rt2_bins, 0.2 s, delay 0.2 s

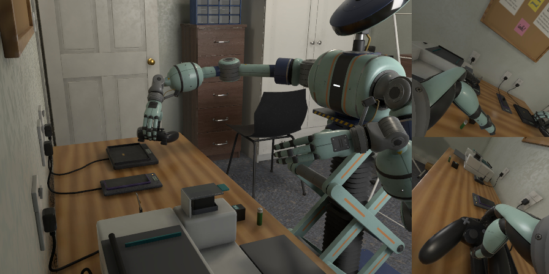R 671 -377 88, 7 5 -100, 47 88 8, 54, tips 15 11 125, 21 80 125, 4 80 125, -13 80 121. L 485 290 239, 30 -87 -39, -95 -30 -5, 96, tips 15 12 123, 21 -106 124, 4 -106 125, -13 -107 122. Camera 1017 1032 552, -35 -88 -31, -93 37 0

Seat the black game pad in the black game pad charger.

0 140 129 129 130 128 101 152 128 128 128 128 128 128 128 128 128 128 128 128 128 128 128 128 128 128 0 128 128 128 128 128 128 128 128 128 128 128 128
